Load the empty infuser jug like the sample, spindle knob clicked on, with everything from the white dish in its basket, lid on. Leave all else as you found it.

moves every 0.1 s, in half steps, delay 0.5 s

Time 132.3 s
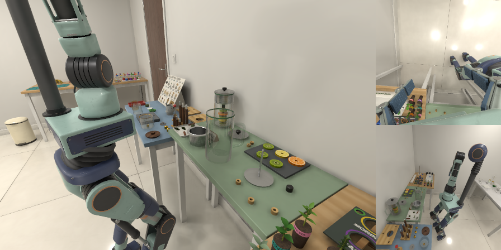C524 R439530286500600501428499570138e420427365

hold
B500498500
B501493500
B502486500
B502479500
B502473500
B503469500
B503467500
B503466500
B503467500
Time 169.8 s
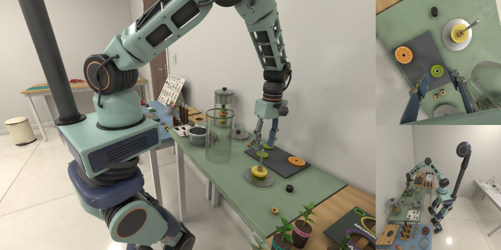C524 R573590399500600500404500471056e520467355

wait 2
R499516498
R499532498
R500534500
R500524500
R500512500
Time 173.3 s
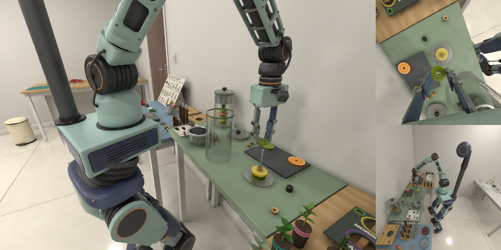C524 R559569378501600500404501472041e497446342

R500500500
hold
hold
R501504479
R503506462
R502510465
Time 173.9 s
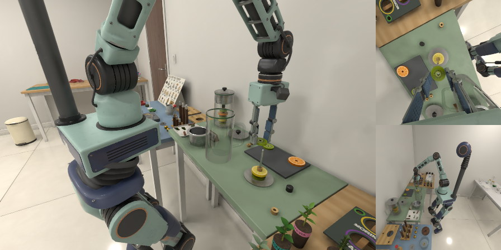C524 R558568375500600500404500472041e496446341

R501512479
R501514493
R501516497
R500528500
R500544500e524522494
R500564500e535534493
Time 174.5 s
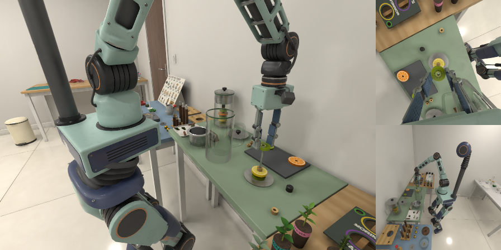C524 R558570369500600501404500472041e495447338

R501574502e539538498
R501558502e530530502
R500532500e517516502
R499514498e507508501
R499506498500500500510
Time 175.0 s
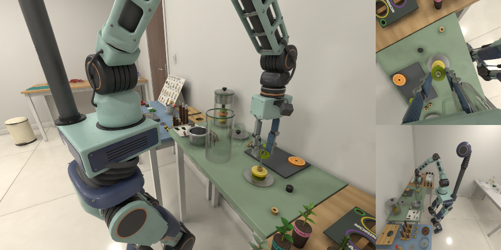C524 R558580369500600500404500472041e501452337

R500502500
hold
hold
hold
hold
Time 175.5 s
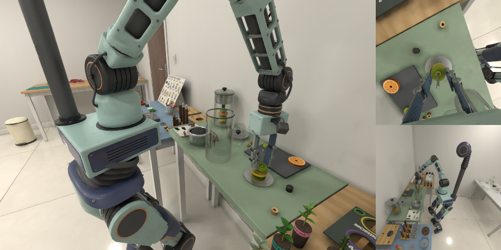C524 R558590369500600500404500472045e505457337

R500478487
R497462468500500500478
R495472437
R494494411
R495512399
R494522397
R494528409
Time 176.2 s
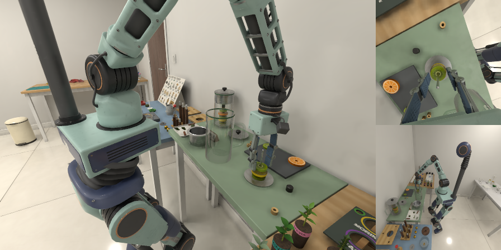C524 R558587367500600500404500472051e502454336

R495530420497500499500e489526461
R497528445
R499522471
R500512491
R500504496
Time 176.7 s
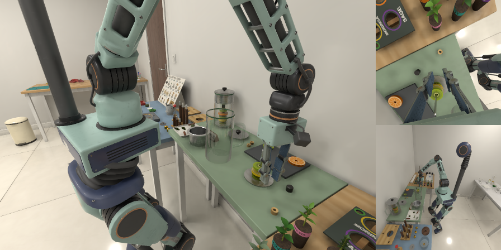C524 R556588343500600501404500472029e495457324

hold
hold
hold
R498520501
R498538501
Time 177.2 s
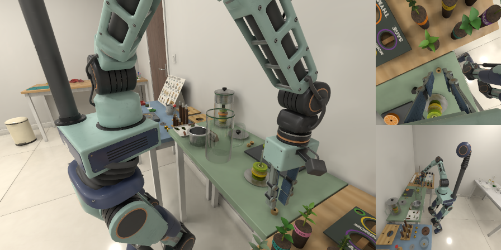C524 R556593333500600500404500472029e495461319

R499540503
R498528501
R498516501
R500508500
hold
